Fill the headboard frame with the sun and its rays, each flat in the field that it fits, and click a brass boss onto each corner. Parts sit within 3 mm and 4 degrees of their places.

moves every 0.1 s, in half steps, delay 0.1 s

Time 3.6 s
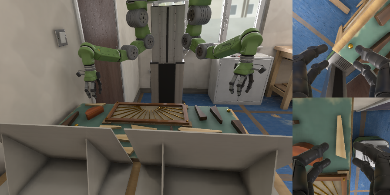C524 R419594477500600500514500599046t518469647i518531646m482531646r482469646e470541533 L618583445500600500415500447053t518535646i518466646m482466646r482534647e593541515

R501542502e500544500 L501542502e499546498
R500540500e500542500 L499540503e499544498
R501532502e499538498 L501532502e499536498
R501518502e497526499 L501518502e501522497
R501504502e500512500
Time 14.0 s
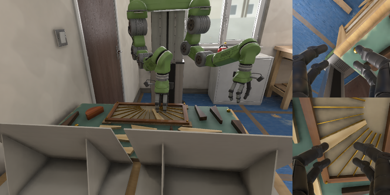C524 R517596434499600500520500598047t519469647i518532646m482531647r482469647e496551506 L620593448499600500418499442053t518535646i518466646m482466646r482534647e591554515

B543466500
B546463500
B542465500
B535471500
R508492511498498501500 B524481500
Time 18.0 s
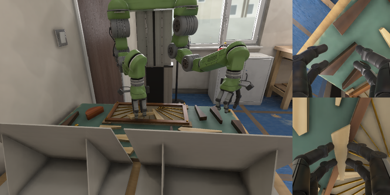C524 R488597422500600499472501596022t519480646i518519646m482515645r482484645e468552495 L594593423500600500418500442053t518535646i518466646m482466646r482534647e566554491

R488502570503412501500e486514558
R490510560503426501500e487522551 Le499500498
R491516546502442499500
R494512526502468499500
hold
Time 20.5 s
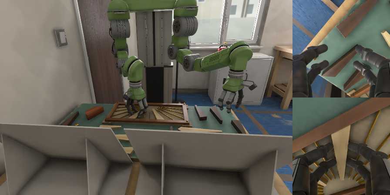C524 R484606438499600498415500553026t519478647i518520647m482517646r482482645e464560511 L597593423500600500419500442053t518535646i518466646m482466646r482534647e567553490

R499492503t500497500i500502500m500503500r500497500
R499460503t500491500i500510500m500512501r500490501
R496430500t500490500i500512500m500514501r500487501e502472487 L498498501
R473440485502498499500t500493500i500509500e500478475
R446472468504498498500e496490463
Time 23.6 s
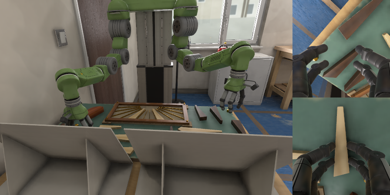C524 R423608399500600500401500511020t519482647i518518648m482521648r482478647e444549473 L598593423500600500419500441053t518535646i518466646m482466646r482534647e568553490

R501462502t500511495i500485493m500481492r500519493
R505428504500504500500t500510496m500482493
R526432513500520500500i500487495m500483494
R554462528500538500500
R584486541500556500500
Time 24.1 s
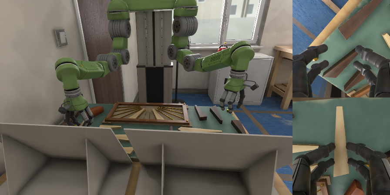C524 R426598400500600500402500520018t519482646i518516645m482520646r482479646e445546474 L598593423500600500419500441053t518535646i518466646m482466646r482534647e568553490

R608494551502570499500
R619498555502574499500
R620500557502572499500
R620500557502568499500
R620500557502566499500
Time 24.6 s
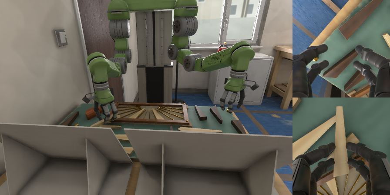C524 R454597413500600499430500571018t519482646i518516645m482520646r482479646e456553487 L599593423500600500419500441053t518535646i518466646m482466646r482534647e568553490

R619500555502562499500e535516543
R618500556501558497500e531506540
R618498556501554497500
R620500557502550499500
R620500557502548499500
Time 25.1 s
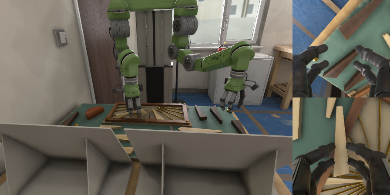C524 R484597427500600499474501597018t519482646i518516645m482520646r482479646e465557498 L599593423500600500419500441053t518535646i518466646m482466646r482534647e568553490

R620500557501548497500
R618498556501550497500
R618498556501550497500
R619498558501548497500
R615500556501548497500
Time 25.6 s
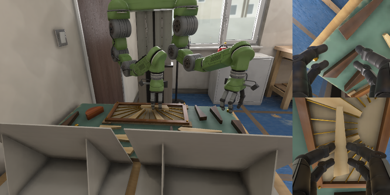C524 R514597441499600499517501599018t519482646i518516645m482520646r482479646e474561502 L599593423500600500419500441053t518535646i518466646m482466646r482534647e568553490

R597508547501542497500
R573514538501532497500
R539510522501518497500
R514502508i500488496r500519493
L497498504
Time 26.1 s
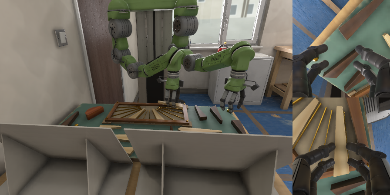C524 R533599450500600500544501590018t519482646i518516645m482520646r482479646e482565502 L599593423500600500419500441053t518535646i518466646m482466646r482534647e568553490

hold
R499502503
R498518505
R498532505499498498500e490518508
R501528502e492512507
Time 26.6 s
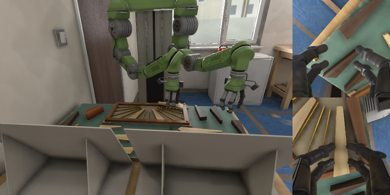C524 R533602451500600500543500590018t519483645i518517646m482520646r482479646e482566502 L599593423500600500419500441053t518535646i518466646m482466646r482534647e568553490

R504518498e498504501
R504512498499500498500e502504499
R503510501e500502500
hold
hold
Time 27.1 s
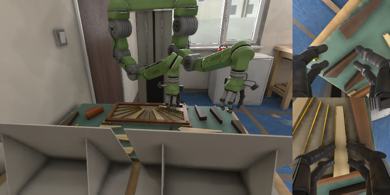C524 R534606450501600499543500590018t519483645i518517646m482520646r482479646e482568503 L598593423500600500419500441053t518535646i518466646m482466646r482534647e568553490

hold
R501502502t500505498i500494498m500491497r500510497
Rt500501500i500499500m500499500r500501500
Rt500499500i500501500m500501500r500499500
Rt500498500i500502500m500501500r500499500
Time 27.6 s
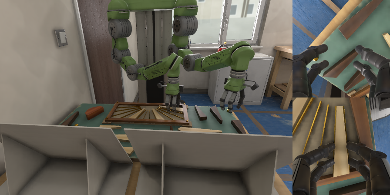C524 R534606450502600499543500590020t519482646i518517646m482521646r482478646e481568503 L598593423500600500419500441053t518535646i518466646m482466646r482534647e568553490

Rt500498500i500502500m500502500r500498500
R499494503t500498500i500503500m500503500r500498500
R499460503t500490500i500510500m500509500r500491500
R495430498t500488500i500512500m500510500r500489500
R478440480501502502500i500511501r500493500
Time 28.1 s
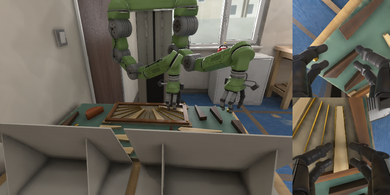C524 R534601450502600499543500590034t519474646i518524646m482527647r482472647e482566502 L599593423500600500419500441053t518535646i518466646m482466646r482534647e568553490

R457472455502504504500t500496501r500498500
R435492426502506504500m500501500
R419496405500506500500i500501500
R410498399500506500500
R408500398
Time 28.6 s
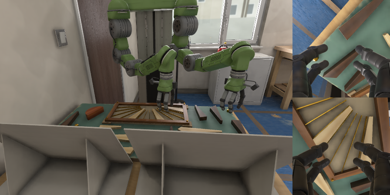C524 R520596433501600501546499589049t519468647i518532647m482533647r482467647e480559495 L599593423500600500419500441053t518535646i518466646m482466646r482534647e568553490

R410498399498500501500
R410498399496496502500 L499498503
R409498397496492502500
R409498397497488499500
R409498397497482499500
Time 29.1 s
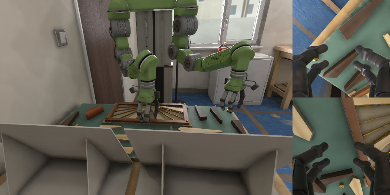C524 R497596407500600501544499590049t519468647i518533647m482533647r482467647e475555479 L599593423500600500419500441053t518535646i518466646m482466646r482534647e568553490

R408498398496478500500
R409498397496474500500
R411498400496472500500
R427508417496470500500
R443522438496472500500
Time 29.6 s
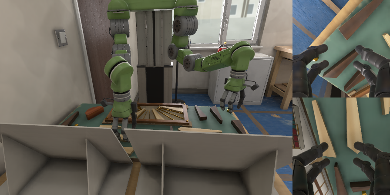C524 R475596380500600501524499597049t519468647i518533647m482533647r482467647e467543458 L599593423500600500419500441053t518535646i518466646m482466646r482534647e568553490

R470538466496482500500
R489546488
R501536502
R502514504e503478496
Re500472496
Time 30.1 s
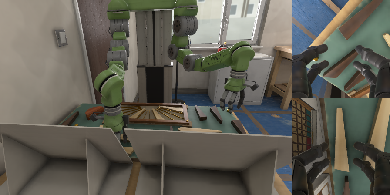C524 R470605374500600500513500599049t519468647i518533647m482533647r482467647e464538451 L599593423500600500419500441053t518535646i518466646m482466646r482534647e568553490

R499500503500498500500
hold
R497498504500500500500
hold
hold
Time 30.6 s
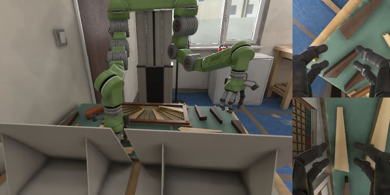C524 R470605374500600500513500599049t519468647i518533647m482533647r482467647e464539451 L599593423500600500419500441053t518535646i518466646m482466646r482534647e568553490

hold
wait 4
R499514503t500506500i500494500m500494500r500506500
R499526503t500512500i500488500m500489500r500511500
R500520504t500513500i500488500m500488500r500512500
R499504503t500513500i500487500m500488500r500512500
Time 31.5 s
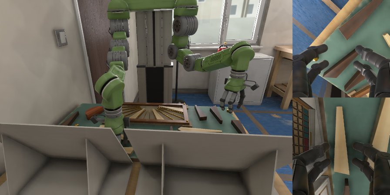C524 R470608374500600500513500599038t519473647i518528647m482528647r482472647e464539451 L599593423500600500419500441053t518535646i518466646m482466646r482534647e568553490

Rt500511500i500487500m500488500r500512500
Rt500501499i500495499m500498499r500502499
Rt500505497i500494496m500490496r500508496
R497496504t500510495i500487493m500484493r500516493
R497462504t500514494i500483493m500480492r500521492
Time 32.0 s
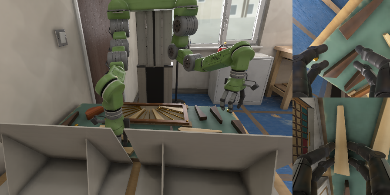C524 R470609374500600500513500599020t519482647i518518647m482521647r482478647e464539451 L599593423500600500419500441053t518535646i518466646m482466646r482534647e568553490

R498428505500504500500
R499432523500526500500i500484494
R498460547500554500500
R497486570500580500500
R496494584502594499500
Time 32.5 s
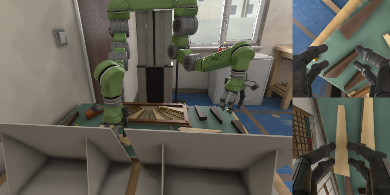C524 R469598378500600499530501595018t519484646i518518646m482521646r482479646e464542455 L599593423500600500419500441053t518535646i518466646m482466646r482534647e568553490

R497500595502602499500
R497500595502602499500
R497500595504600498500
R499498594504596498500
R499500594504594500500
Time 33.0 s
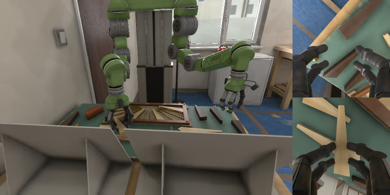C524 R469597400500600498592500539018t519484646i518518646m482521646r482479646e463558474 L599593423500600500419500441053t518535646i518466646m482466646r482534647e568553490

R497500595504592500500
R497500595502588499500
R496500593502584499500
R497500595504580500500
R499500594504576500500
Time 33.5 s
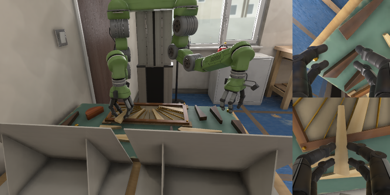C524 R468597423500600498593499463018t519484646i518518646m482521646r482479646e462563496 L599593423500600500419500441053t518535646i518466646m482466646r482534647e568553490

R499500594502576499500
R498500592502576499500
R496500593502574499500
R497502591503572501500
R498510579503560501500e493484579 Le500502500
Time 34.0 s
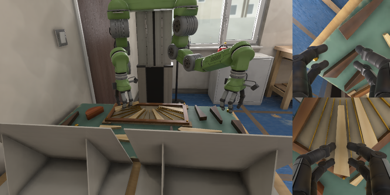C524 R467597447500600499550499414018t519484646i518518646m482521646r482479646e460563519 L599593423500600500419500441053t518535646i518466646m482466646r482534647e568553490

R499514560502546499500e493488563
R500512534502526499500e497494536
R499506514e500500512
Re500498500
hold
